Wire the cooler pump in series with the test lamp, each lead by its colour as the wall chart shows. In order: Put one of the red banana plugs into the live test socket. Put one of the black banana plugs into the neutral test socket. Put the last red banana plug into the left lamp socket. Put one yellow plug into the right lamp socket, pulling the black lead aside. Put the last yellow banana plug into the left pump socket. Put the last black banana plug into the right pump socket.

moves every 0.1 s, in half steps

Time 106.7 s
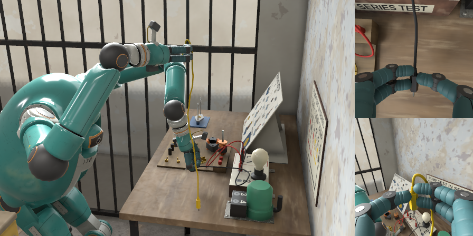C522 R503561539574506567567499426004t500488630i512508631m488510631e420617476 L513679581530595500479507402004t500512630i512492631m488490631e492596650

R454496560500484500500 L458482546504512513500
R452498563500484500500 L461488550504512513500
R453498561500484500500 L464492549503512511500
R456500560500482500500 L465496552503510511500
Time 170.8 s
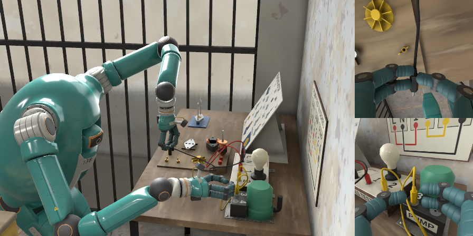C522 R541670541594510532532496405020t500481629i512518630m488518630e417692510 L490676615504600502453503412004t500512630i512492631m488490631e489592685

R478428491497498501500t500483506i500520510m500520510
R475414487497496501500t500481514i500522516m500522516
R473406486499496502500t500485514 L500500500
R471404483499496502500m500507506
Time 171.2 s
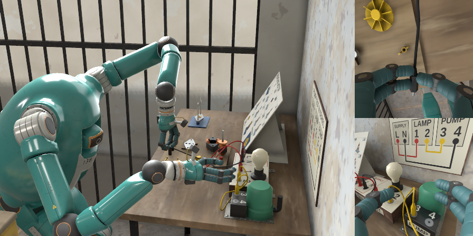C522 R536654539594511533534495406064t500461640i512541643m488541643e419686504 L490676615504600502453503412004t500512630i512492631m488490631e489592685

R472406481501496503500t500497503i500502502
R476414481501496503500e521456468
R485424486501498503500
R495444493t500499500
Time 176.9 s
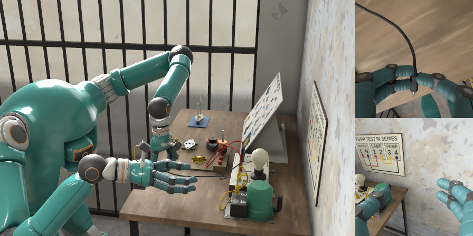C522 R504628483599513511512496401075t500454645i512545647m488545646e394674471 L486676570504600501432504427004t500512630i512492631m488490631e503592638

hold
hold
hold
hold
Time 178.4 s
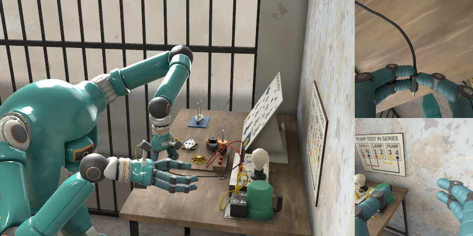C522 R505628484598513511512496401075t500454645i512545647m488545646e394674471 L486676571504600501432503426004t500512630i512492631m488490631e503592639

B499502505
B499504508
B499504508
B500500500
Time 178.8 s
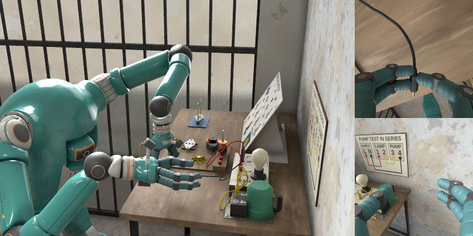C522 R507628488598513513514496401075t500454645i512545647m488545646e397674472 L487676574504600501434503425004t500512630i512492631m488490631e502592642

hold
hold
hold
hold
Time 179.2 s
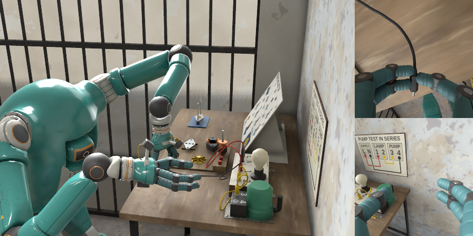C522 R506628486598513513513496401075t500454645i512545647m488545646e396674472 L487676573504600501433504426004t500512630i512492631m488490631e502592641

hold
hold
hold
hold
hold
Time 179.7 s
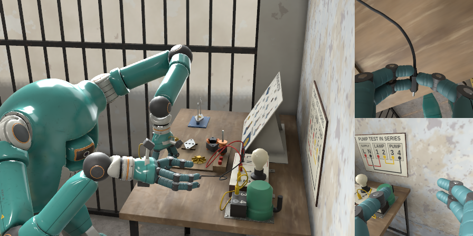C522 R507628486598513513513496401075t500454645i512545647m488545646e396674472 L487676573504600501433503426004t500512630i512492631m488490631e502592641

hold
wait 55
L501488498500498496500
L505472494500496491500
L519452480501490480500
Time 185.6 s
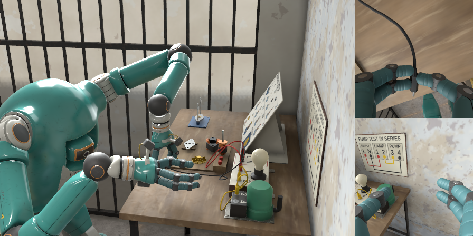C522 R507628486598513513513496401075t500454645i512545647m488545646e396674472 L487673572508600501435506425004t500512630i512492631m488490631e502591641

L532440469501480471500
L541438460499474463500
L545442456499472459500e471454443
L549448453498472456500e468458434
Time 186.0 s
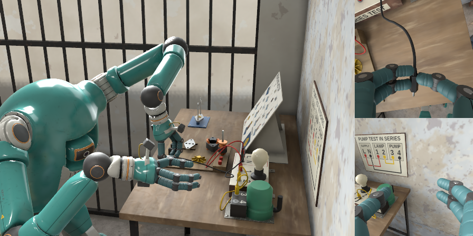C522 R507629486598513513513496401075t500454645i512545647m488545646e396674472 L496661564532595504452520415004t500512630i512492631m488490631e497582631

L547456452496472455500e468468430
L547466452494472454500
L547474452494474454500
L547480452492478453500
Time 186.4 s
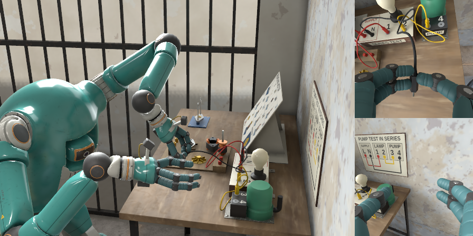C522 R506628486598513513513496401075t500454645i512545647m488545646e396674472 L505653555557582509476527407004t500512630i512492631m488490631e490577616

L549488453492480453500
L549498453490480454500
L550506454490482454500
L552514455491484453500
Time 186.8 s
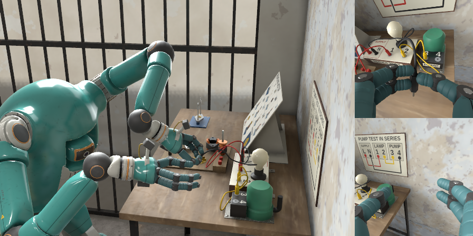C522 R506628486598513513513496401075t500454645i512545647m488545646e396674472 L518651544581556516502524403004t500512630i512492631m488490631e485581599

L556522457491486453500
L557532459491490453500
L558540465491492453500
L559546472491494453500
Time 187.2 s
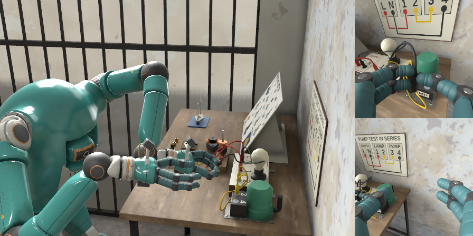C522 R506628486598513513513496401075t500454645i512545647m488545646e396674472 L531656535594526521518512402004t500512630i512492631m488490631e480596583

L559552476493498456500
L552550486495500466500
L543546495497502476500
L529534501498502486500
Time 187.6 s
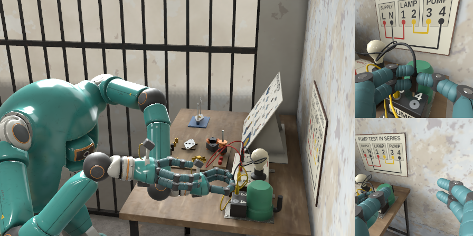C522 R507628486598513513513496401075t500454645i512545647m488545646e396674472 L542666531598502521521502402004t500512630i512492631m488490631e478616576

L517522502
L508510502
hold
hold
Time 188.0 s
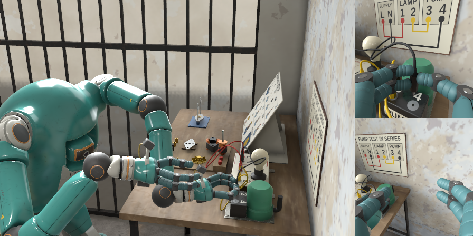C522 R506628486598513513513496401075t500454645i512545647m488545646e396674472 L544669531598500521521501402004t500512630i512492631m488490631e478620576

hold
hold
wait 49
L500506500
L500514500
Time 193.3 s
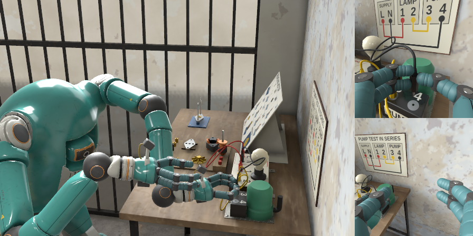C522 R506628486598513513513496401075t500454645i512545647m488545646e396674472 L544669531598500521521501402004t500512630i512492631m488490631e478621576

L498518499
L499516497
L500516500502498501500
L500516500
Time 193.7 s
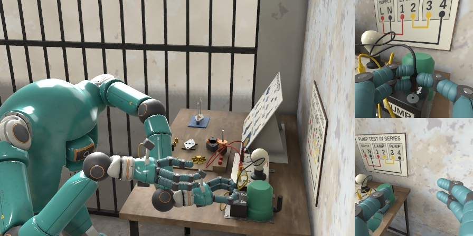C522 R506628486598513513513496401075t500454645i512545647m488545646e396674472 L544673531598500521521502402004t500512630i512492631m488490631e478624575

L500518500500500500500
L500522500
L500528500
L500532500e502530505
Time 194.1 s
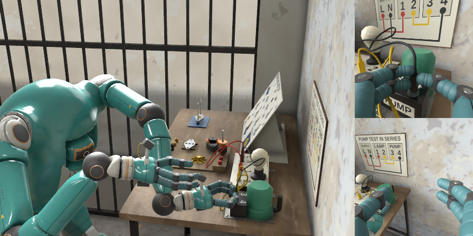C522 R506628486598513513513496401075t500454645i512545647m488545646e396674472 L544676531598499521521501402004t500512630i512492631m488490631e477628575

L500534500e505532507
L502536501e504530506
L500530500e502522505
Le499516502
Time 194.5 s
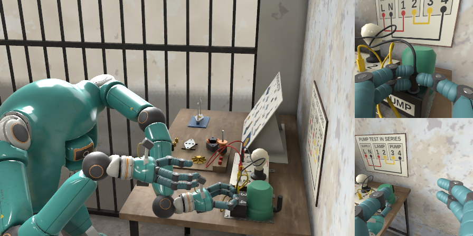C522 R506628486598513513513496401075t500454645i512545647m488545646e396674472 L544677531598498522522501402004t500512630i512492631m488490631e478632576

hold
hold
L500514500
L500502500t500485490
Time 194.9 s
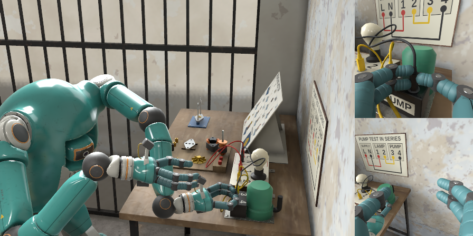C522 R506628486598513513513496401075t500454645i512545647m488545646e396674472 L544678531598499521521501402004t500512629i512492631m488490631e478631576

L500498500t500490493i500508494m500509494
Lt500499498i500498498m500500498
Lt500506500i500491499m500493499
Lt500508501i500490500m500492500
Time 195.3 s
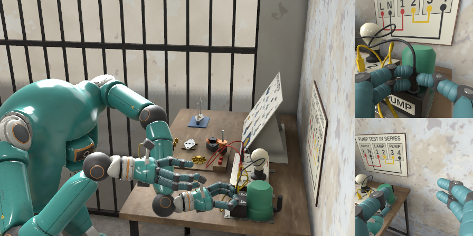C522 R506628486598513513513496401075t500454645i512545647m488545646e396674472 L544677531598500521521502402008t500513629i512489630m488488630e479629576

Lt500507501
Lt500503500i500497500
Lm500499500
hold
L494500499
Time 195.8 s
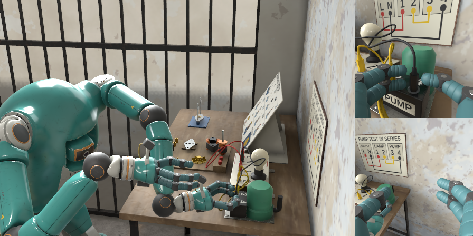C522 R506628486598513513513496401075t500454645i512545647m488545646e396674472 L544677531598500521521502402020t500520629i512482630m488482631e478629576

L484498496
L472494493
L468490493
L476482494500500504500
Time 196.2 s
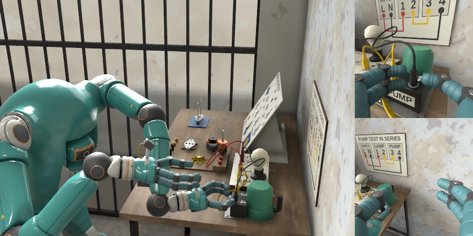C522 R506628486598513513513496401075t500454645i512545647m488545646e396674472 L539676530598500521521502402020t500520629i512482630m488482631e477628575

L490474497499502511500t500504500i500496500m500496500
L496454498495504518500t500512500i500487500m500488500
L496436500492504525500t500516505i500480509m500480509
L494422499486506531500t500518513i500478516m500478516
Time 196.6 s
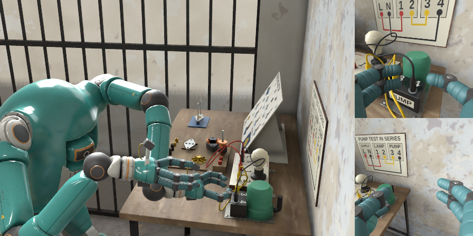C522 R507628486598513513513496401075t500454645i512545647m488545646e396674472 L537667530597513518518501402042t500530631i512471633m488471633e481614579

L493420496482508536500t500515514
L494416495477510536500i500493507
L492414494476512535500t500504504i500498502
L491412491475514532500
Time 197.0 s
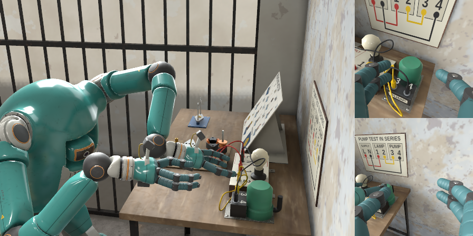C522 R507628486598513513513496401075t500454645i512545647m488545646e396674472 L535649528591540507512490401073t500545645i512455647m488455647e487593592

L494412490478516529500
L504420493484516523500t500501500
L511434497489514517500
L512456499495510511500
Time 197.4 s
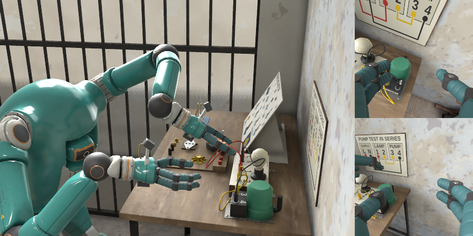C522 R506628486598513513513496401075t500454645i512545647m488545646e396674472 L535632526583555491503479402074t500546645i512455647m488455647e490583605

L507472499
L503486499
hold
hold
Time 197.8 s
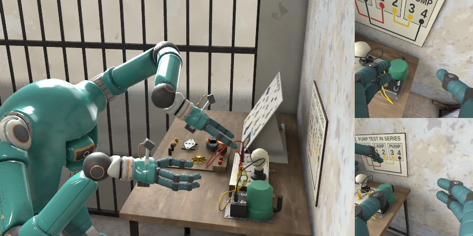C522 R506628486598513513513496401075t500454645i512545647m488545646e396674472 L536628526581557489502478402074t500546646i512455647m488455647e490582607

hold
hold
hold
L500502500
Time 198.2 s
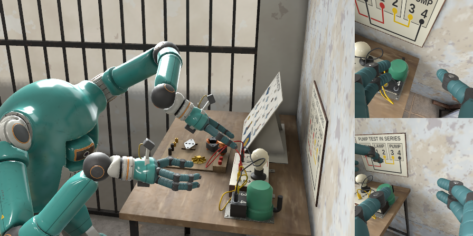C522 R507628486598513513513496401075t500454645i512545647m488545646e396674472 L536629526582557489502478402074t500546646i512455647m488455647e490582607

hold
hold
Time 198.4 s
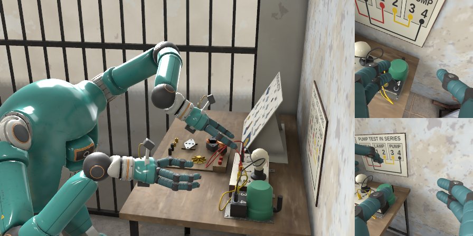C522 R507628486598513513513496401075t500454645i512545647m488545646e396674472 L536629526582557489502478402074t500546646i512455647m488455647e490582607

hold
hold
hold
hold
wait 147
done
